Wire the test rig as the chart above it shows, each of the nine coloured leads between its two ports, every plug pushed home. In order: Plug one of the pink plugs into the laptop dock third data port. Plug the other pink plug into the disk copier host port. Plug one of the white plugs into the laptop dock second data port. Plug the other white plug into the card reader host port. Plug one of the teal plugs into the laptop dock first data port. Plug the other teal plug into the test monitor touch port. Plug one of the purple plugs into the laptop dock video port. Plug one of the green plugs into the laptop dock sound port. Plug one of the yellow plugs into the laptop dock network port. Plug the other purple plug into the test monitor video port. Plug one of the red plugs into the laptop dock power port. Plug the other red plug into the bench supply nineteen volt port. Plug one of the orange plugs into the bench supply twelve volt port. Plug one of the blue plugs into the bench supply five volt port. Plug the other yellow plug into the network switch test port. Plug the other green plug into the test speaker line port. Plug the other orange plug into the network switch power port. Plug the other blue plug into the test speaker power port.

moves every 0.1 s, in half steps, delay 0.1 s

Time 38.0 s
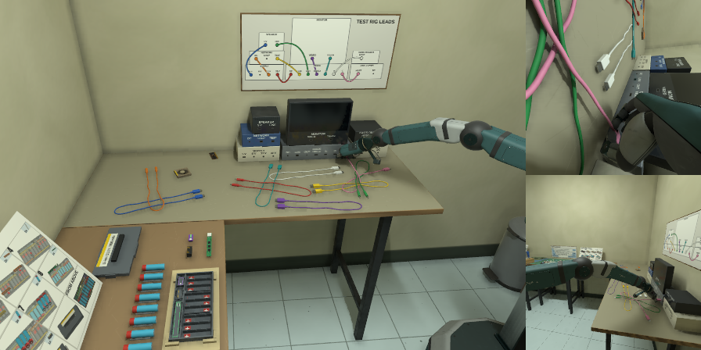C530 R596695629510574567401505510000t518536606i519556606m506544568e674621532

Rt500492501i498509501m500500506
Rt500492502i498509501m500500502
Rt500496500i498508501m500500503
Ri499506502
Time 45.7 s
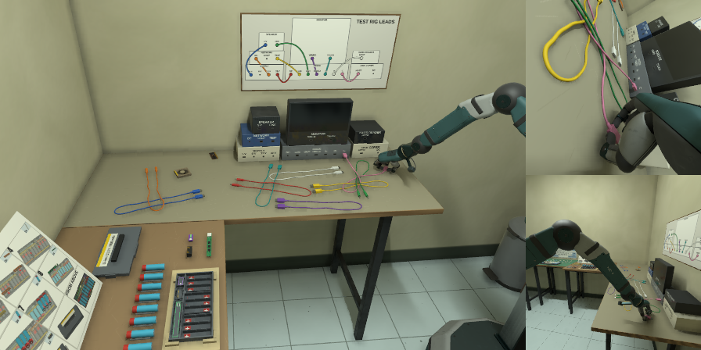C530 R636700611517588545409496541004t518533606i518560608m506544565e689588529

R500502497549468484500
R500502497547474489500
R501504499542480492500
R501502499529488494500
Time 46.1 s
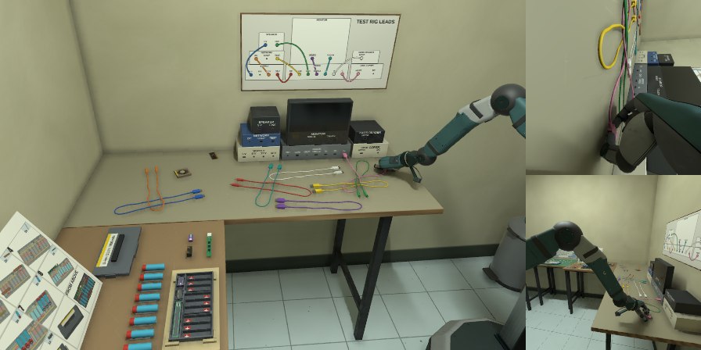C530 R636699611512566574402497519004t518533606i518560608m506544565e688590529

R500502500514494496500
hold
hold
hold
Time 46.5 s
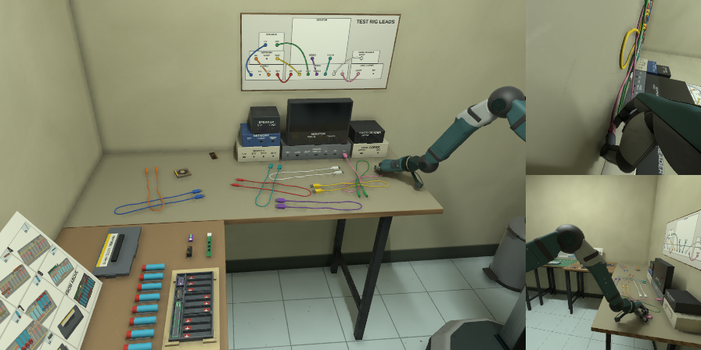C530 R636699612509556582401498512004t518533606i518560608m506544565e687592530

hold
Rt499500500m500501500
Rt500501499m500501501
Rt500504498i501493497
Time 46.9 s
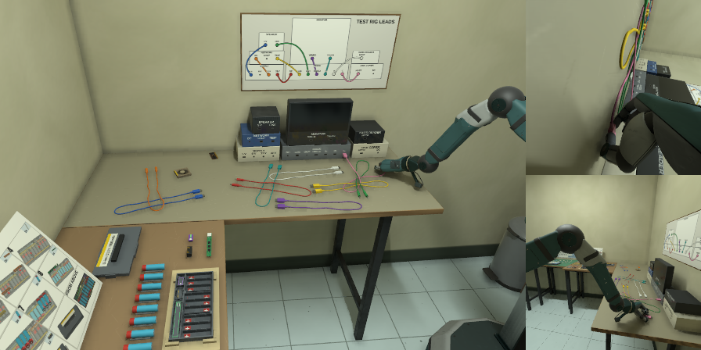C530 R636699612509556582401498513004t518533606i518560608m506544565e687592530

R500500500t501506497i502491496m500500499
R500484500t501507497i502490495
R499464499m500500498
R485444492499498501500t500508496
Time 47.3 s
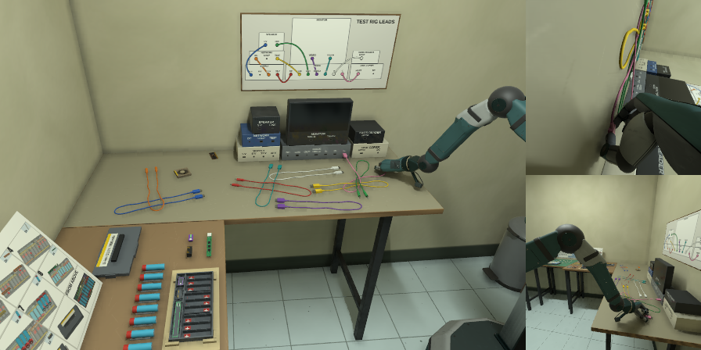C530 R636698612509556582401498513004t518533606i519559608m506544564e687591529

R466438484496496502500
R444442472492494501500t500509496
R428450463489492501500i502490494
R431458463489492501500t501509495
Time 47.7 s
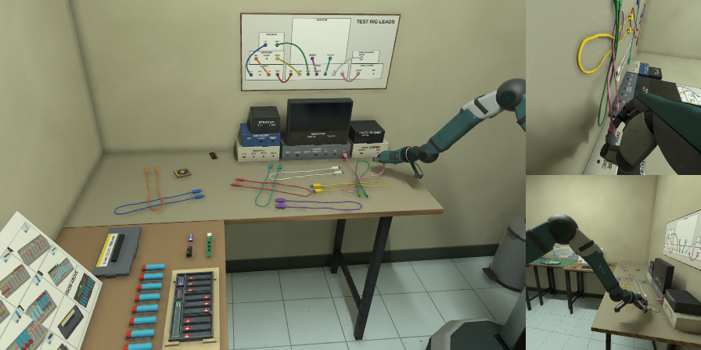C530 R630687609507558581401497510004t518533606i518559608m506545563e688583524

R443468471489494501500t501510495i502489494m500501499
R463480481
R484492491497498500500
Rt501511494i502488493
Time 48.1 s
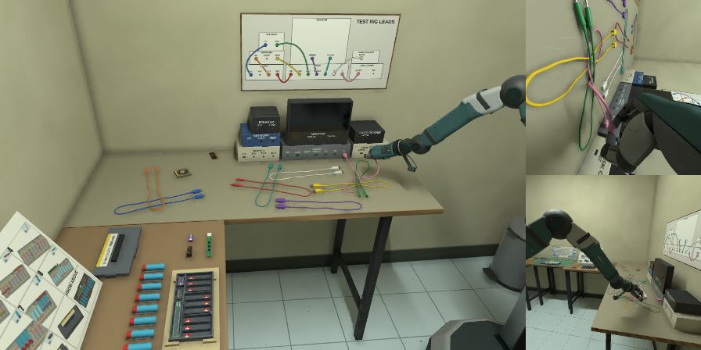C530 R618680603503564577400498506005t518533606i519559608m506545563e686580519

hold
hold
Rt501512494i502487493 B492500500
B478500500
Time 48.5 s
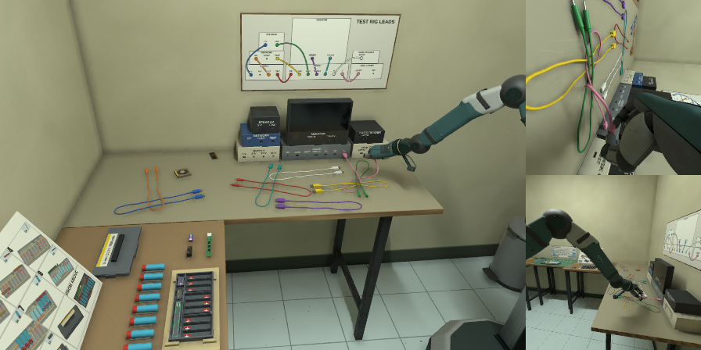C530 R618680602503564577400498506005t518533606i518559608m506546562e686580518

Rt501513493i503487492 B462500500
Ri503486492 B454500500
B456500501
Rt502513493i501486491 B467500501
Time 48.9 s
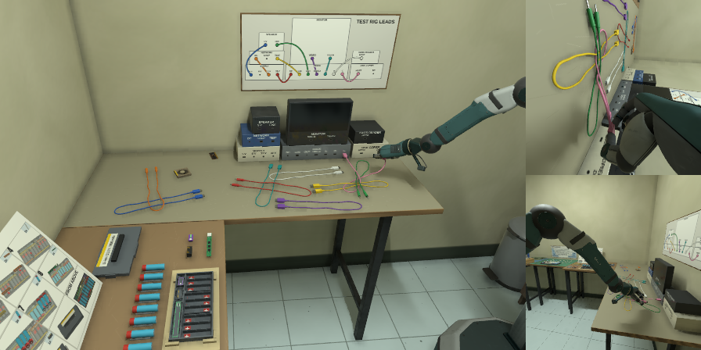C530 R631680604503564577400498506004t517533606i521559608m506546562e699580520

Rt502514493 B484500500
hold
hold
Rt501515491i503485490
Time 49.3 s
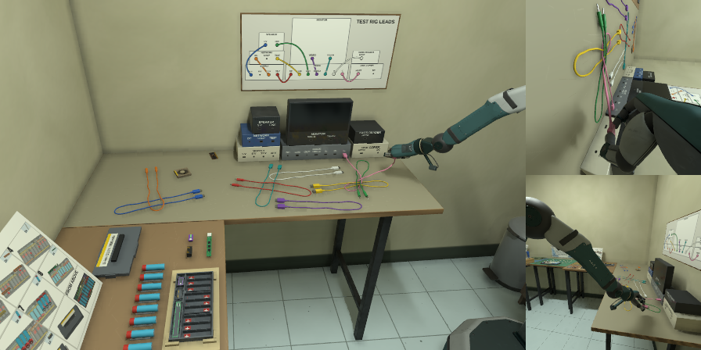C530 R639680604502564577400497505005t518533607i518559608m506546562e707580521

hold
Rt501516491i503484490
hold
hold
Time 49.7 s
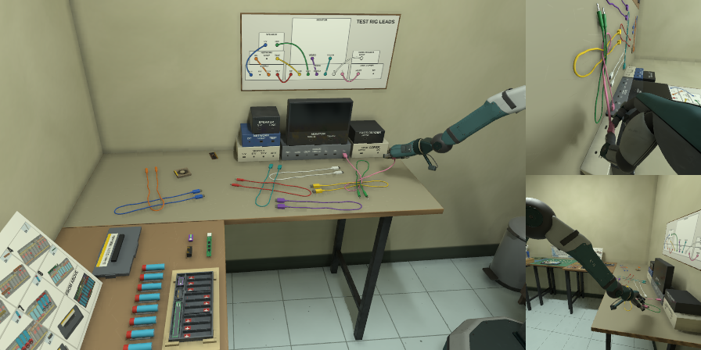C530 R639680605503564577400498505004t518533606i521559608m506546562e707580521

hold
R477500511
R452500527497498500500
R430502543
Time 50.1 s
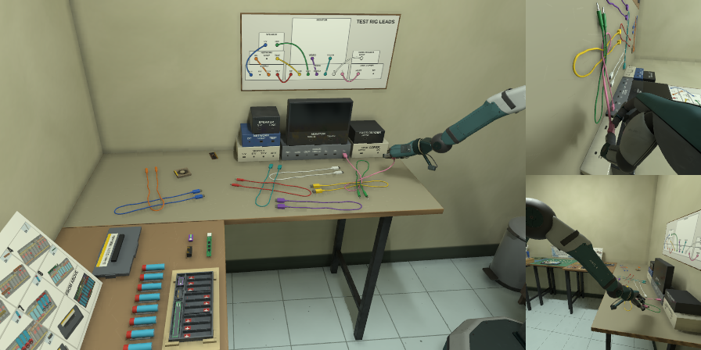C530 R638680605502564577400497505004t518533606i520559608m506546562e706580521

R420504552497498500500
R427510561
R445518566499502499500
R467524564
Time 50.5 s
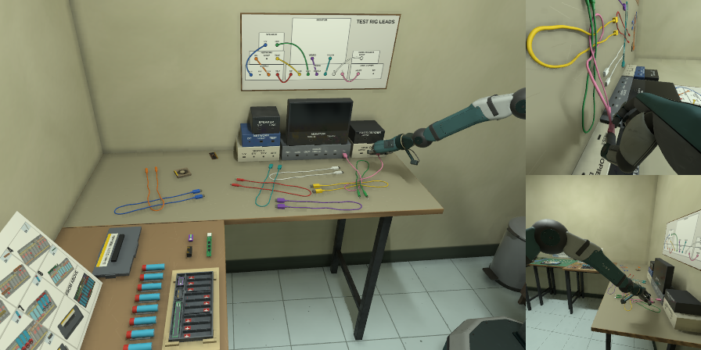C530 R623681616502566575400498504004t517533606i520559608m506546562e700592526

R481522555501504501500
R491514532
hold
hold
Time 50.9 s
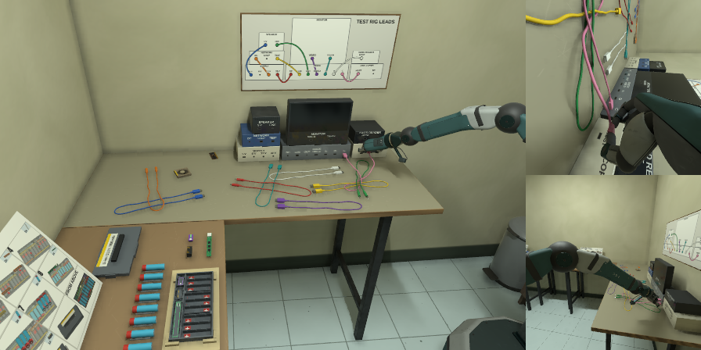C530 R619686627504566575400498506004t517533606i520559608m506546562e697606531

hold
hold
R495510506500502503500t503516491i502484489
R492520512500502506500
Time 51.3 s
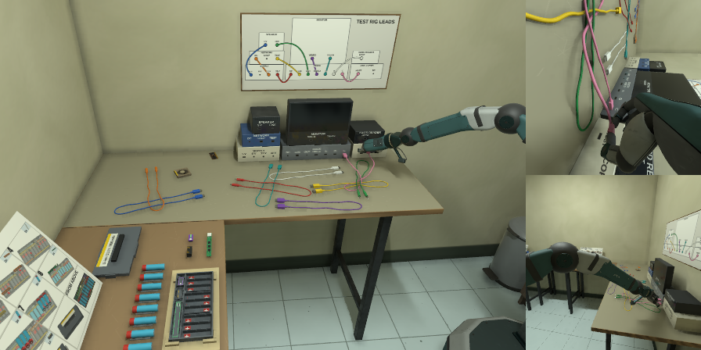C530 R618686627503566575400498506004t517533606i520559608m506546562e697606531

R490530515500504506500
R490528515499504507500
R489526512499504507500
R491524510500502506500
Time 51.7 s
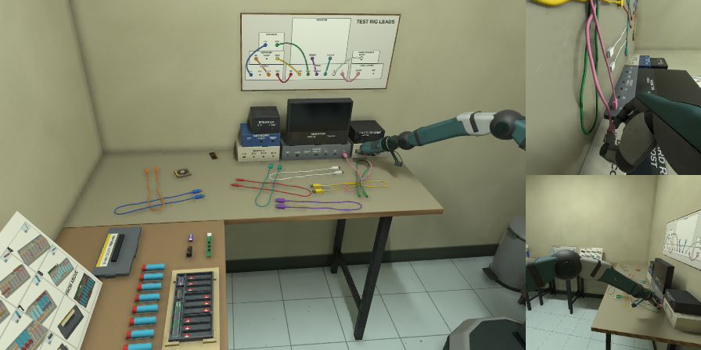C530 R616691630502566575401494509005t519533607i518559608m506546562e696613533

R493516507
hold
hold
hold
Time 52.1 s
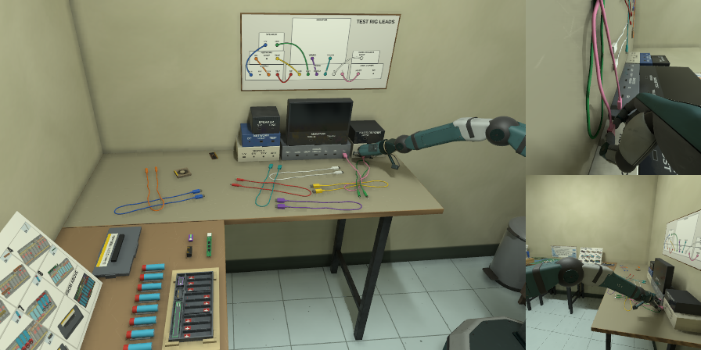C530 R615694631502566575401491510005t519533607i518559608m506546562e696618534

hold
R499500499499496492500
R497500500497492482500
R497500500497490476500
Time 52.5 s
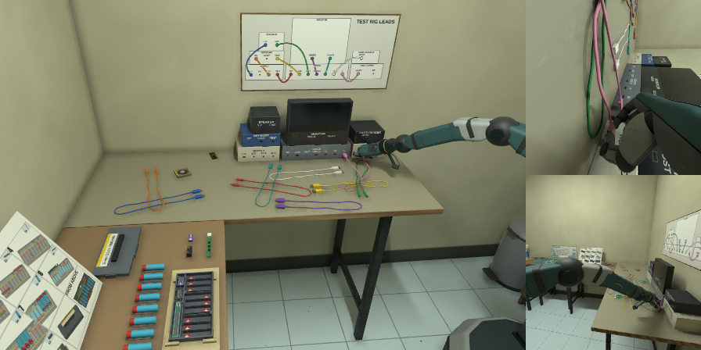C530 R615694631503567575400495508005t519533607i518559608m506546562e695618534

R499500501499490477500
R500500500499492486500
hold
hold
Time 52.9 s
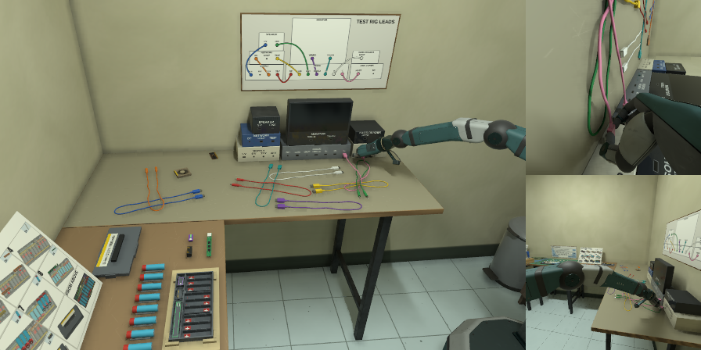C530 R615694631507567574400508502005t519533607i518559608m506546562e695621534

R500500500500500500500
hold
R499500504
R499498507
R501500508
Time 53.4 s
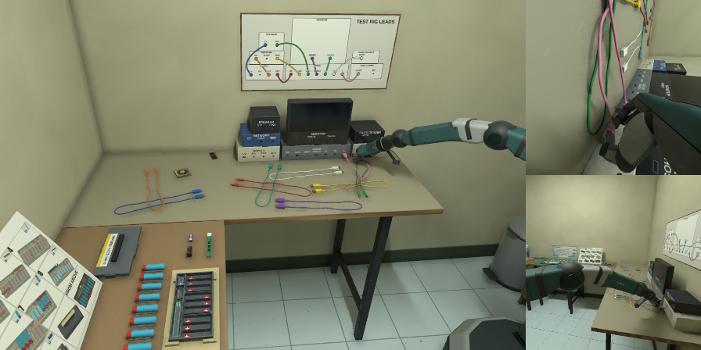C530 R615694632507567574400508502005t519533607i518559608m506546562e695622534

R499500507
R499500507
R499498507
R499500507500502500500
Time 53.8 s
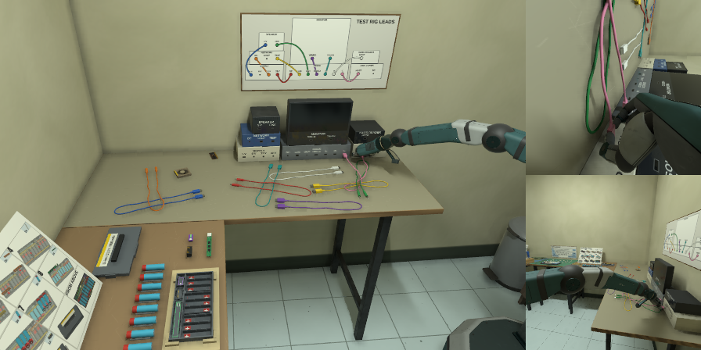C530 R615694633507567574400509502005t519533607i518559608m506546562e695624534

R499500507
R499500507
hold
hold
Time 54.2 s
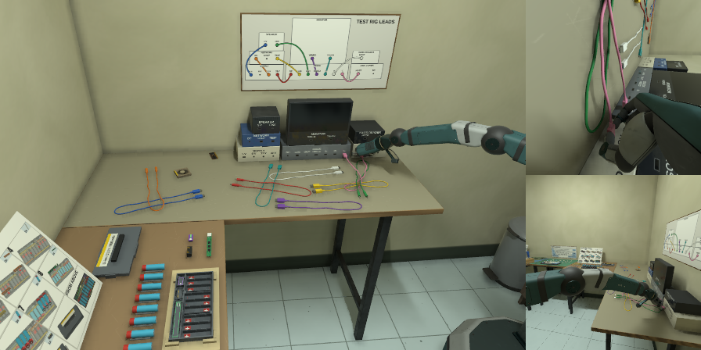C530 R614694634508567574400509502005t520533607i518559608m506546562e695626534

hold
R504500504t499513493i503487492
R510500504t498510495i502489494
R513500503t499508496i502491495
R516502503500502500500t498507497i500492496
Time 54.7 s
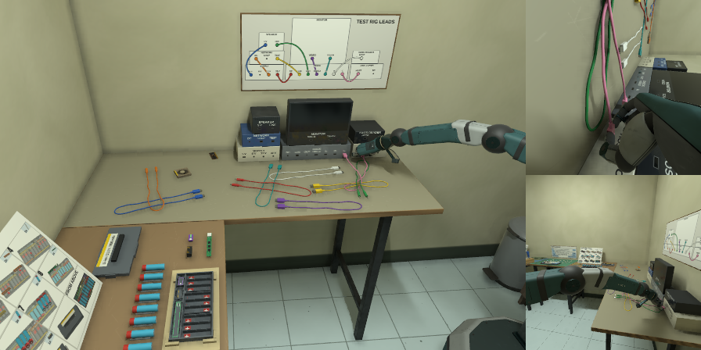C530 R615694634508567574400508503005t519533607i519559608m506546562e695625535

Rt500505497i501492496
Ri501492497
Rt501504498
Ri501492497
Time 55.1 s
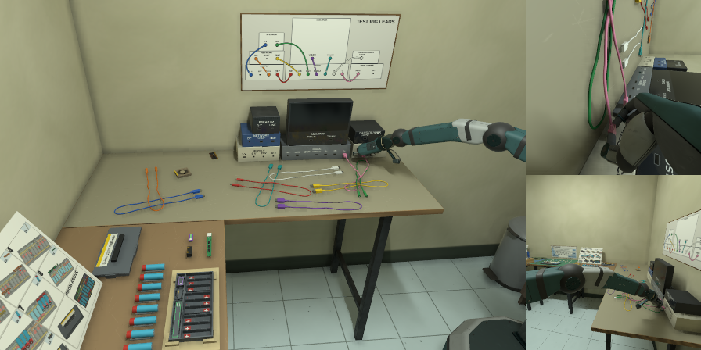C530 R616694634508567574400508503005t517533606i518561608m506546562e695623535

Rm500499501
Rt501509495i502488494
Rt501511494i502487493
R506500505i503487493
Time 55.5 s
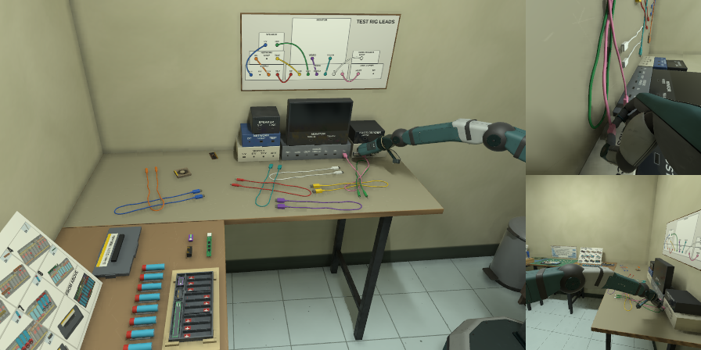C530 R616694634508567574400508503005t517533606i518561608m506545563e696623535

R508500509t501510495
R509500511m500501499
R509502511
hold
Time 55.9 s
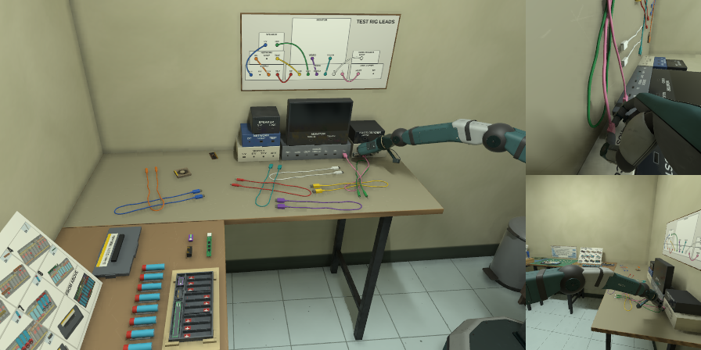C530 R616694635508566574400508503005t518533606i520561608m506545563e696624535

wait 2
R504502504
R501500501t500507497i500489496
Rt500503499i500496499
Rt500499500i500501500
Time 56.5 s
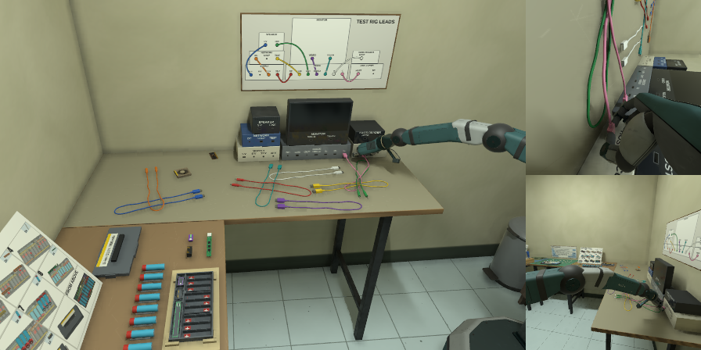C530 R616694635508567574400508503005t519533606i520561608m506546562e695624535

Rt500496501i500503499
Rt499497500i500503500
hold
hold
